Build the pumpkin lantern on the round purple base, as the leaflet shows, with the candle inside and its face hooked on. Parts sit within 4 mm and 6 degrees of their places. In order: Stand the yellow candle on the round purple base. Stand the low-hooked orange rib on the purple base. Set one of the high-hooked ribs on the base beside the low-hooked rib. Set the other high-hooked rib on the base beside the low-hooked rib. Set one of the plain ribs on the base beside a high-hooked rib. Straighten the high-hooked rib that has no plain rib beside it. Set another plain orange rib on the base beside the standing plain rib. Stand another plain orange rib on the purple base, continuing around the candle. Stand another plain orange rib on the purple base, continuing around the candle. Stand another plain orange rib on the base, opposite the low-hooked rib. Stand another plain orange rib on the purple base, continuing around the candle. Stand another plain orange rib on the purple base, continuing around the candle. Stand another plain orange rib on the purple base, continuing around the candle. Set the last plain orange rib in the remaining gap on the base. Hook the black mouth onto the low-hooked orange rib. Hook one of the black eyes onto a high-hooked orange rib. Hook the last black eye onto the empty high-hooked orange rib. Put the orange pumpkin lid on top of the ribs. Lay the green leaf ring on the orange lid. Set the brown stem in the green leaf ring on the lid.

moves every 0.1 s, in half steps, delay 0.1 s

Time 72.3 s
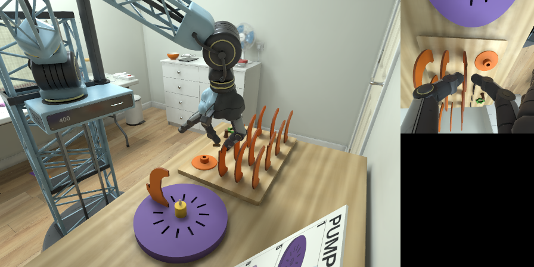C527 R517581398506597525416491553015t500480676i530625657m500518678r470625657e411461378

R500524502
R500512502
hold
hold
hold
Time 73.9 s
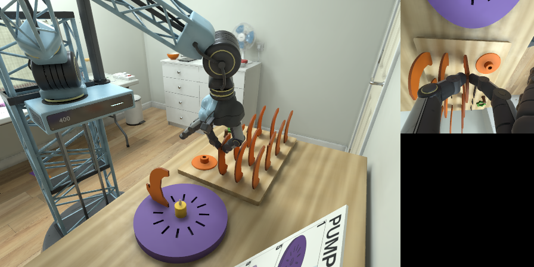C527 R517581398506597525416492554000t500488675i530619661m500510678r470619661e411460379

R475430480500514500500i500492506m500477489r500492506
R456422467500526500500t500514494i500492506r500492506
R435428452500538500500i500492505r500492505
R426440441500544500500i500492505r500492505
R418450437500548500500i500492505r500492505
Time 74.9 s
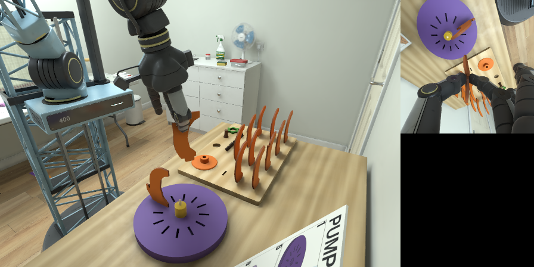C527 R485551373521597516469492595000t500488675i530600675m500510678r470600675e375433402

R422456441500546500500
R427466445500542502500
R443494456500534502500
R460526467500524502500
R479562483500514500500
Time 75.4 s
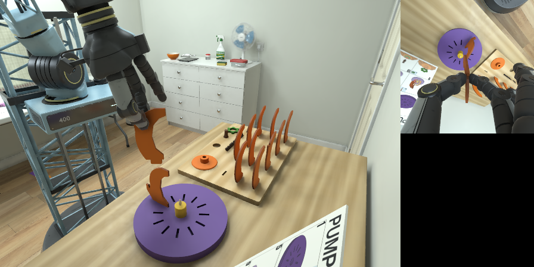C527 R469546360525597508502491600000t500488675i530600675m500510678r470600675e367427413

R492582493
R500594502
R500594500
R500592500
R500584500
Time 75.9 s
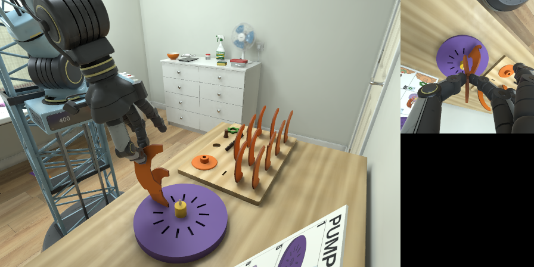C527 R468569359525597507504491600000t500488675i530600675m500510678r470600675e370433401

R500566502
R500542502
R500518500
R498506500
hold
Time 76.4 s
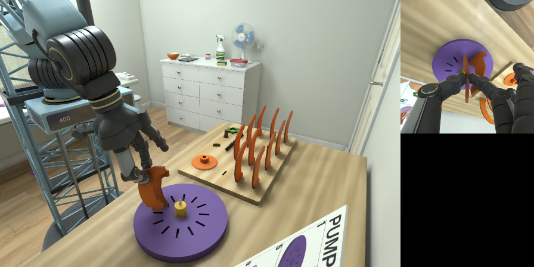C527 R468579359525597507504491600000t500488675i530600675m500510678r470600675e373437395

hold
hold
R502502500
R502506500502500500500
R502508500
R500510500502500500500
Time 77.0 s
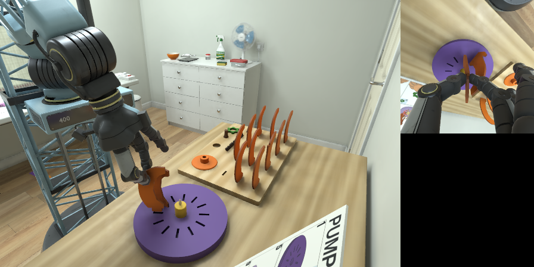C527 R468580359525597508504491599000t500488675i530600675m500510678r470600675e373438394

R500510500
R500510500
R500510500
R498510500
R498510500
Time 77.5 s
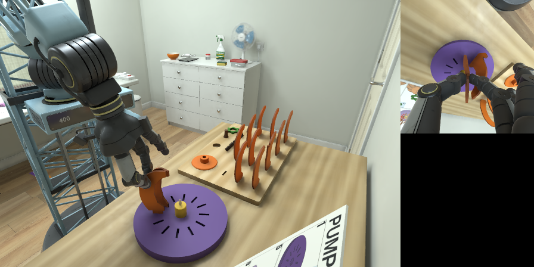C527 R468582359525596508504490599000t500488675i530600675m500510678r470600675e373439392

R500510500
R500510500
R500510500
R500508500
R500500500
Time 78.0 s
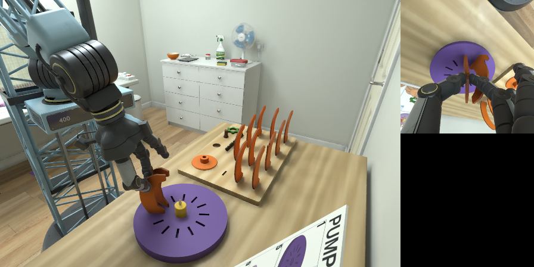C527 R468584359525597508504490599000t500488675i530600675m500510678r470600675e374440391

hold
R500500500
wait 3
Rt500511495i500499500m500482492r500499500
Rt500504498m500493497
Rt500499500i500501500m500500501r500501500
Ri500501500m500501500r500501500
Rt500499500
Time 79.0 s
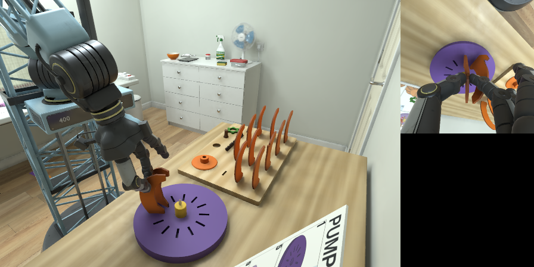C527 R468584359525597508504490599003t500486676i530600675m500512678r470600675e374440391

Rm500500499
Rt500497500m500502499
Rt500495499m500504499
Rt500496500
Ri500510494m500503500r500510494
Ri500513492r500513492
R498494502i500514491m500501501r500514491
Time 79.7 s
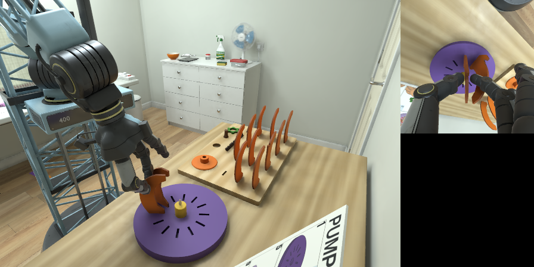C527 R468584359525597508504490599011t500482675i530607670m500516677r470607670e374440391

R496488502i500512491r500512491
R494482502i500510492r500510492
R492476499i500509492r500509492
R492460499
R494442502500502502500i500504497r500504497
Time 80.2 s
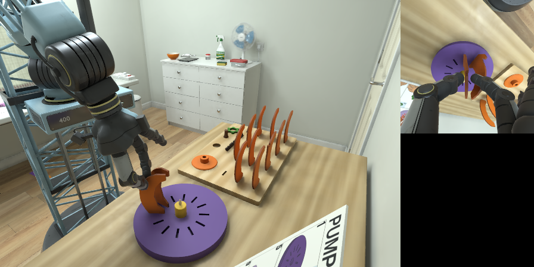C527 R466579359525597508504490599012t500482676i530622659m500517678r470622659e371437395

R509440509502510502500
R529448516502520504500i500501499r500501499
R550468525501532508500e542482533
R566484534501542510500e551494515
R572496539503548512500e554504502
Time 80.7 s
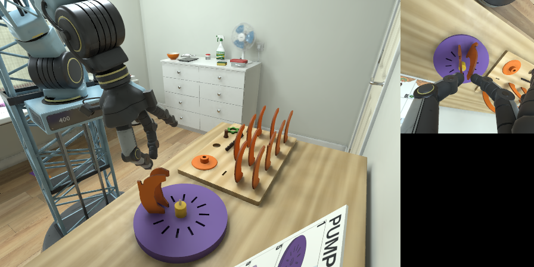C527 R475568364521598504525490596012t500482676i530624657m500517678r470624657e377432403

R572498537503548510500e553510493
R570498537503546510500e555512492
R570498537505546510500e562510498
R572498537505548508500e570510507
R574498539505548508500e573510513
